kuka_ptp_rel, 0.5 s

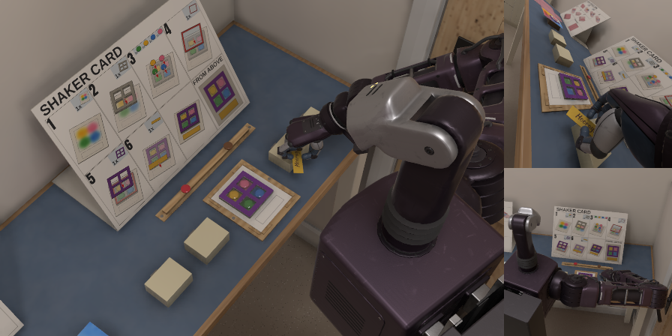R joints 71 66 -108 108 86 -16 -23, 431 -180 49, 10 10 -99, 52 84 13, 7, tips 15 25 91, 15 53 92, 5 37 57, -8 35 50, -18 34 46. Torso joints 720. Base. Camera -141 367 1150, 45 -34 -82, -60 -80 0

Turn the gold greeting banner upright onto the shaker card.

PTP_REL {A1 -27.93, A2 -2.31, A3 27.64, A4 12.71, A5 -56.84, A6 -16.88, A7 57.94}
GRIP(0.0)
